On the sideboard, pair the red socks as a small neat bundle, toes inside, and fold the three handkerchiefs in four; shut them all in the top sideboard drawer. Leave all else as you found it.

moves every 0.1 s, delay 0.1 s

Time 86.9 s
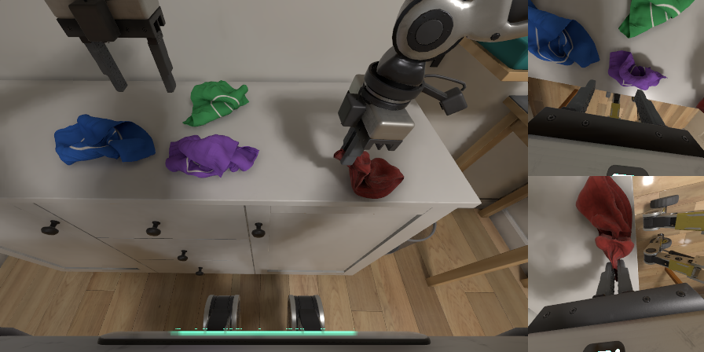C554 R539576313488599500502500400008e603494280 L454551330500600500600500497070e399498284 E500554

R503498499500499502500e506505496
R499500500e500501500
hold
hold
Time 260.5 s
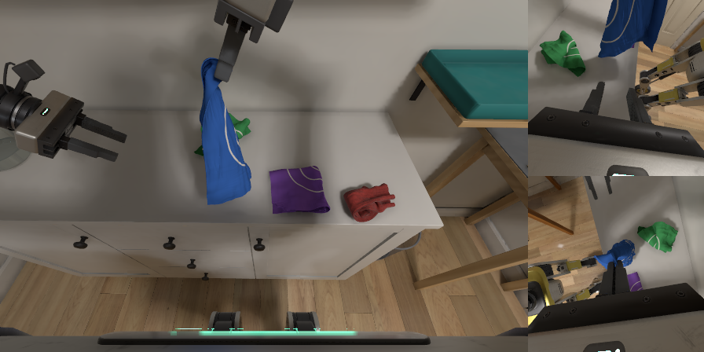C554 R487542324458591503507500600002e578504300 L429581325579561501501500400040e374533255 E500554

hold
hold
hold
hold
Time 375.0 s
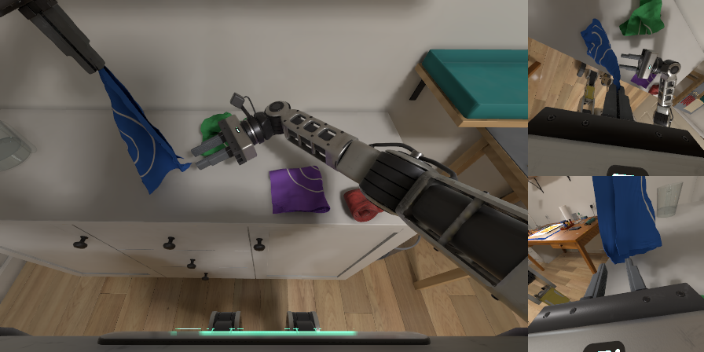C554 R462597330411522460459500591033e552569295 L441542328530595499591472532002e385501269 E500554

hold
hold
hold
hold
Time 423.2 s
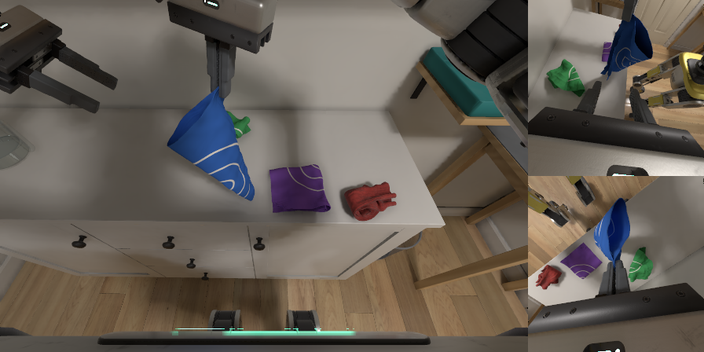C554 R485549323483598500409484538003e560521307 L440551325577564495494500400051e376528260 E500554

hold
hold
hold
hold
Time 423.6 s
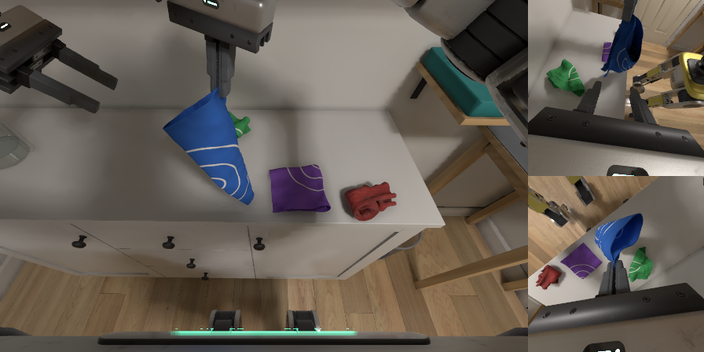C554 R485549323483598500409484538003e560521307 L440551325577564495494500400051e376528260 E500554

hold
hold
hold
hold
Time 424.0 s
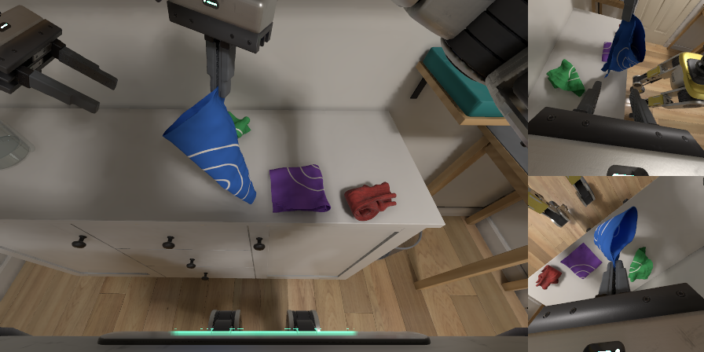C554 R485549323483598500409484538003e560521307 L440551325577564495494500400051e376528260 E500554

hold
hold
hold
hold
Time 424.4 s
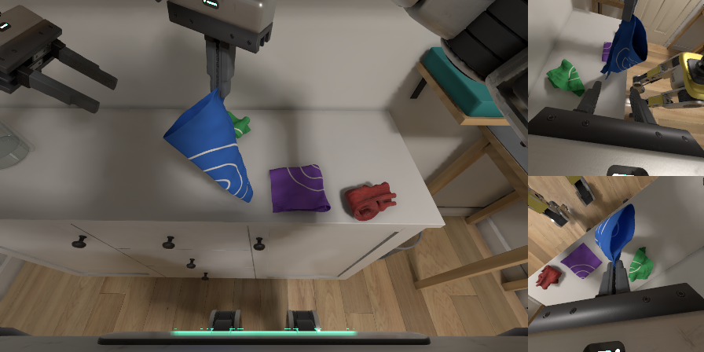C554 R485549323483598500409484538003e560521307 L440551325577564495494500400051e376528260 E500554

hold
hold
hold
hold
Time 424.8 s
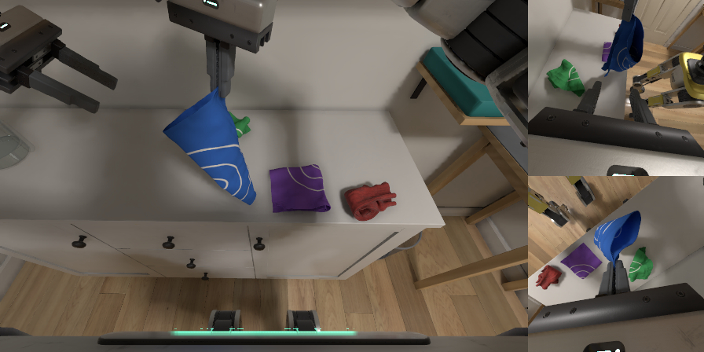C554 R485549323483598500409484538003e560521307 L440551325577564495494500400051e376528260 E500554

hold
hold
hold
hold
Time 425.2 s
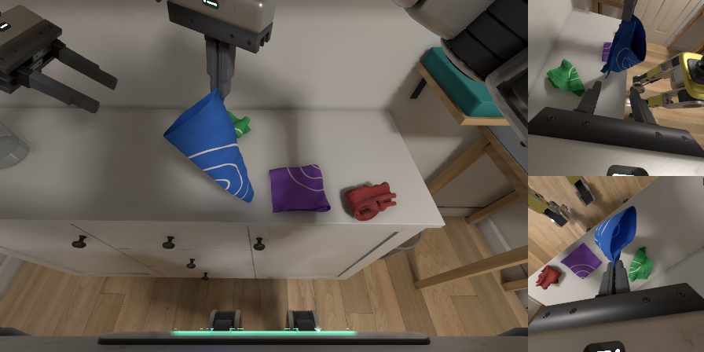C554 R485549323483598500409484538003e560521307 L440551325577564495494500400051e376528260 E500554

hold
L507501494497494499497
L514502488494489498500
L517502486493487498500
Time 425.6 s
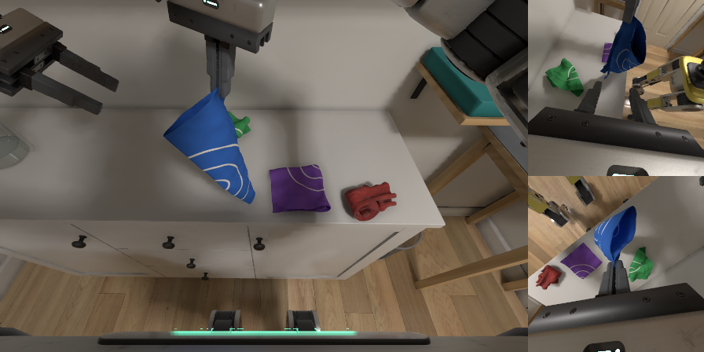C554 R485549323483598500409484538003e560521307 L442552324577563498499497400048e375528259 E500554

L516502486493487498500
L516502486492487497500
L516501486492487497497
L516501487493488497500
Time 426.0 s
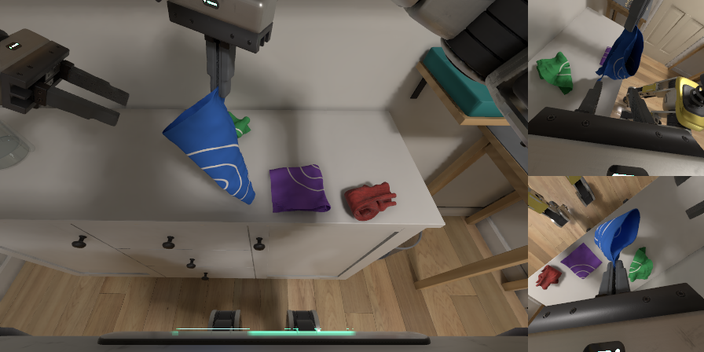C554 R485549323483598500409484538003e560521307 L449552317579561506518486403045e373528251 E500554

L516502487493488497500
L517502486493487498500
L516502486493487498497
L516501486493487497500
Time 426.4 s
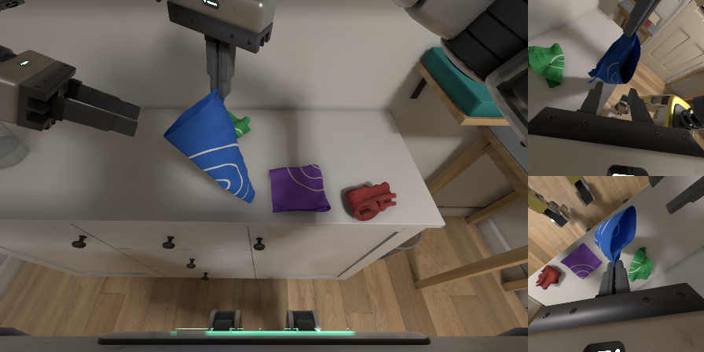C554 R485549323483598500409484538003e560521307 L456553312579559515536475410042e372527245 E500554

L515501487493488497500
L510501492495493498500
hold
hold
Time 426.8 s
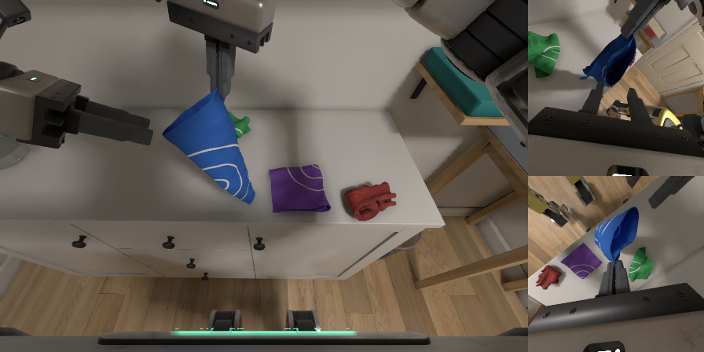C554 R485549323483598500409484538003e560521307 L461554307579558521547467418042e371527241 E500554

hold
hold
L499503504499504500506
L498505507497508499512
L499507509496510498500
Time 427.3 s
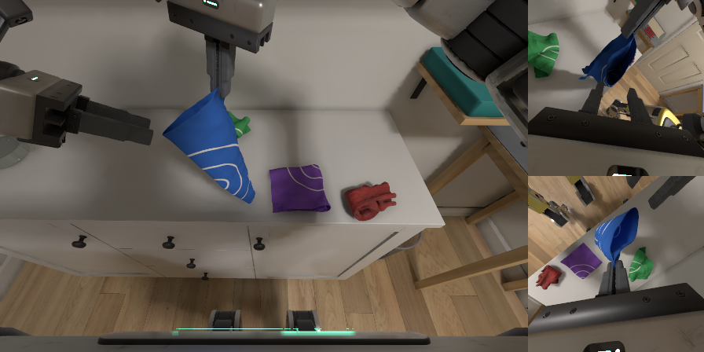C554 R485549323483598500409484538003e560521307 L461554308579558519545466417046e371527243 E500554

L500507508496509498500
L504507505498505499500
L508507502
L511508501500500500500
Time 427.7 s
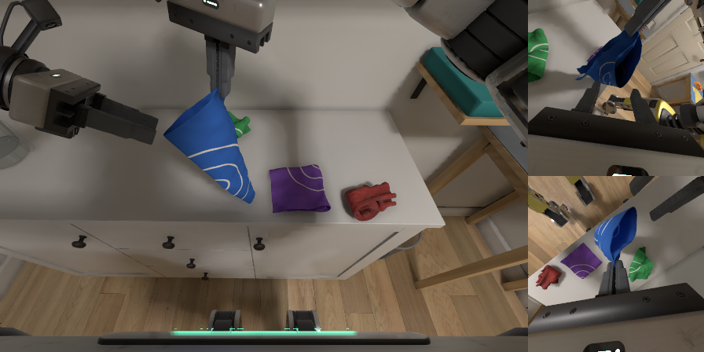C554 R485549323483598500409484538003e560521307 L461557311582557506534461414054e373529250 E500554

L512508500
L511508501
L510507501
L506504501
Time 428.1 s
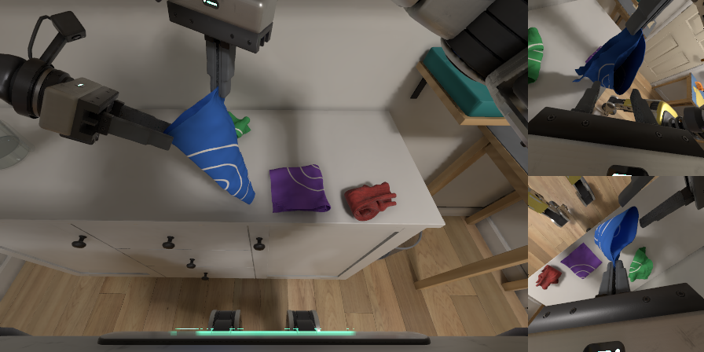C554 R485549323483598500409484538003e560521307 L466560311582557506534461414054e373530254 E500554

L502501500
hold
hold
L500500500500500500460
L500500500500500500460
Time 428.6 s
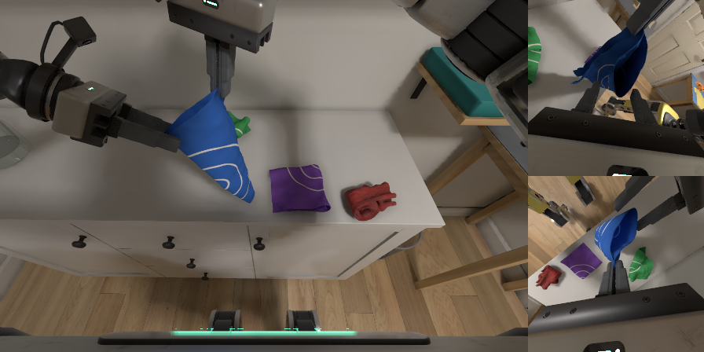C554 R485549323483598500409484538003e560521307 L468561312582557506534461414054e374531255 E500554

L500500500500500500463
hold
hold
hold
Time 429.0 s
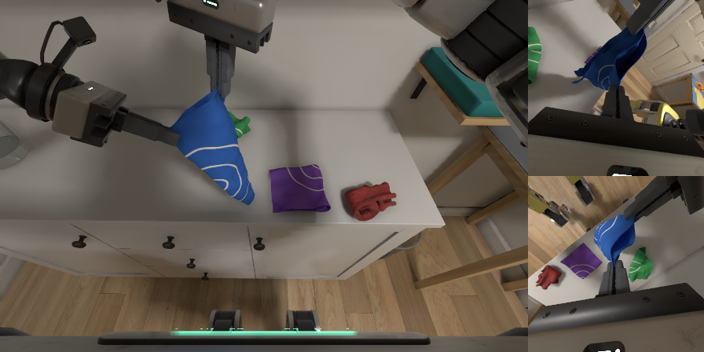C554 R485549323483598500409484538003e560521307 L468561312582557506534461414003e374531255 E500554

hold
hold
hold
hold
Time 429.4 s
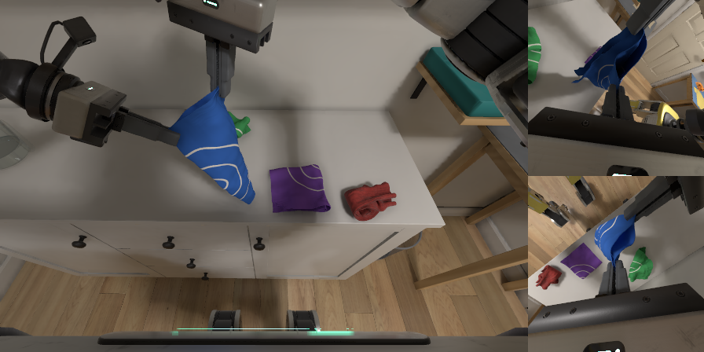C554 R485549323483598500409484538003e560521307 L468561312582557506534461414003e374531255 E500554

hold
hold
hold
hold
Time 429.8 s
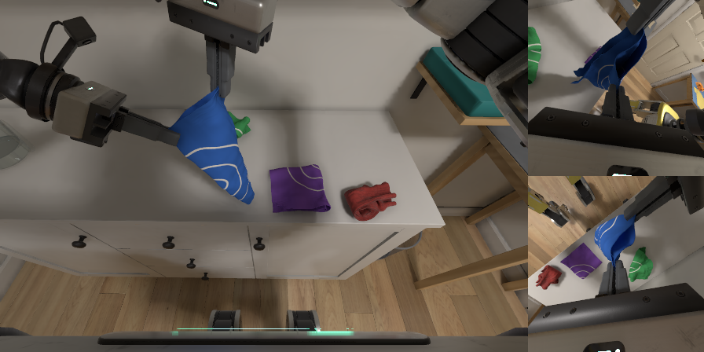C554 R485549323483598500409484538003e560521307 L468561312582557506534461414003e374531255 E500554

hold
R502501498498506502500 L499499500502503502500
R503501495495512504500e512503499 L499497500504505504500
R504501494494515505500 L499496500505506506500e502494508
R504501494494515505500 L499495500505506506500e502492507
